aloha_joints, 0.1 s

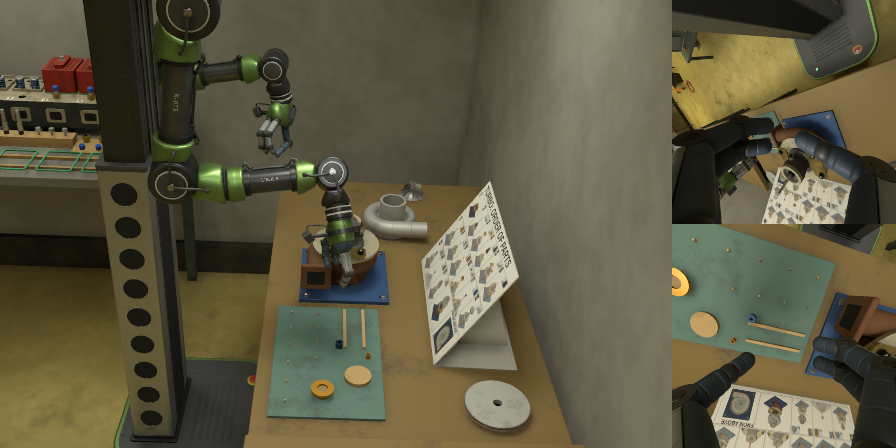R joints -5 -15 110 -37 -86 -104, 387 -252 163, -1 4 -100, -33 94 4, 60, tips 0 -39 137, 12 37 139, -12 38 139. L joints -3 -40 141 0 -89 -116, 212 133 263, -15 -57 -81, 50 66 -56, 21, tips 0 19 129, 12 -18 131, -12 -19 130. Torso joints 830. Base. Camera 341 -1667 1184, 2 85 -53, 100 0 4
[-0.056, -0.702, 2.469, -0.002, -1.558, -2.020, 0.16, 0.000, 0.019, 0.129, 0.012, -0.018, 0.131, -0.012, -0.019, 0.130, -0.095, -0.255, 1.925, -0.639, -1.496, -1.824, 0.47, 0.000, -0.039, 0.137, 0.012, 0.037, 0.139, -0.012, 0.038, 0.139, 0.830, 0.000, 0.000, 0.000]

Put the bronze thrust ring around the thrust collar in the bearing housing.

[-0.056, -0.702, 2.469, -0.002, -1.559, -2.020, 0.16, 0.000, 0.019, 0.129, 0.012, -0.019, 0.131, -0.012, -0.018, 0.130, 0.105, -0.236, 1.824, -0.656, -1.431, -1.775, 0.47, 0.000, -0.039, 0.137, 0.012, 0.038, 0.139, -0.012, 0.038, 0.139, 0.830, 0.000, 0.000, 0.000]
